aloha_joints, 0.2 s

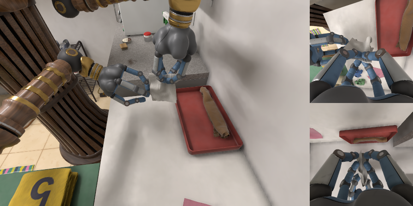R joints 48 81 -99 145 20 -85 39, 632 -68 1020, 82 21 -53, 18 78 60, 28, tips 0 -23 179, 23 0 179, 0 24 178, -23 0 179. L joints 13 98 -82 71 105 -102 -59, 720 -48 1102, -17 -5 -99, 50 86 -12, 5, tips 0 13 175, 12 3 175, -2 -12 174, -13 -2 175. Torso joints 263. Base. Camera 834 -444 1419, -26 62 -74, 94 33 -5
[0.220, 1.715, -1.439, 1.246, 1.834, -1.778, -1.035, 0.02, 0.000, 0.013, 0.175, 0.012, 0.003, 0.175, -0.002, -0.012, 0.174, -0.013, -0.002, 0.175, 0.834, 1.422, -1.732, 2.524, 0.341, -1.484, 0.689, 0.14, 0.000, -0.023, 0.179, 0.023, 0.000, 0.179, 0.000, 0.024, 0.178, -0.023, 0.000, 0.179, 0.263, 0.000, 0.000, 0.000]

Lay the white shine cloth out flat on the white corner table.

[0.221, 1.714, -1.439, 1.248, 1.834, -1.777, -1.034, 0.00, 0.000, 0.000, 0.167, -0.008, 0.000, 0.161, 0.000, 0.008, 0.162, 0.008, 0.000, 0.162, 0.831, 1.406, -1.755, 2.501, 0.313, -1.466, 0.685, 0.13, 0.000, -0.023, 0.179, 0.023, 0.000, 0.179, 0.000, 0.023, 0.179, -0.023, 0.000, 0.179, 0.263, 0.000, 0.000, 0.000]
